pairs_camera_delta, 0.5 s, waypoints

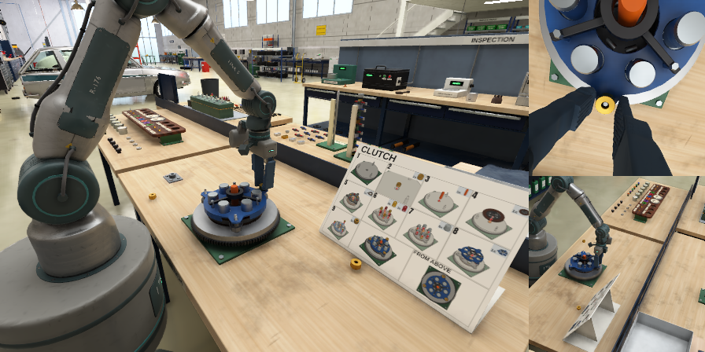R -13 20 875, 1 91 42, -57 -34 75, 30. Base. Camera 494, -1 -91 -42

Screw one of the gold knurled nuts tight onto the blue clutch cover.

position x=-6 y=+6 z=-14 rotation rx=-0.5 ry=-58.3 rz=-27.0 | base forward=+0 left=+0 turn_left=+0.0
